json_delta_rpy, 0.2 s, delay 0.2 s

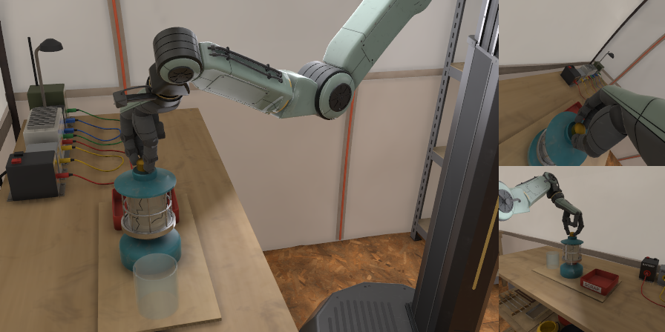R 649 299 241, 0 0 -100, 61 -79 0, 20, tips 20 36 148, 31 75 150, 8 75 149, -13 48 76. Base. Camera 407 1183 698, 4 -89 -46, -100 -6 2

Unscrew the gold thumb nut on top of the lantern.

{"arm": {"position": {"x": 0.8, "y": -0.3, "z": 0.8}, "rotation": {"roll": 0.4, "pitch": 0.2, "yaw": 18.0}, "grip": 0.05, "thumb": {"thumb_x": 0.0, "thumb_y": 1.1, "thumb_z": -0.8}, "index": {"index_x": 0.1, "index_y": -1.9, "index_z": -0.6}, "ring": {"ring_x": 0.0, "ring_y": 1.2, "ring_z": -1.9}}}
